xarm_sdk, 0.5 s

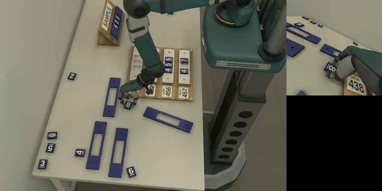R 440 123 795, 4 29 -96, 99 -13 0, 17, tips 17 23 124, 15 66 125, 6 44 72. Base. Camera 294 917 1989, 5 -58 -81, -100 -10 0
arm.set_servo_cartesian([439.8, 123.1, 794.6, -180.0, -16.9, 82.8])
arm.set_gripper_position(150)
arm.move_thumb(17.0, 22.7, 124.4)
arm.move_index(15.5, 65.5, 125.1)
arm.move_middle(6.4, 43.8, 72.3)
base.move(0.0, 0.0, 0.0)

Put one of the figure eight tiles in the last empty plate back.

arm.set_servo_cartesian([440.2, 125.1, 793.4, -180.1, 6.3, 115.4])
arm.set_gripper_position(12)
arm.move_thumb(15.5, 30.2, 123.1)
arm.move_index(16.1, 58.9, 123.7)
arm.move_middle(6.5, 43.9, 66.6)
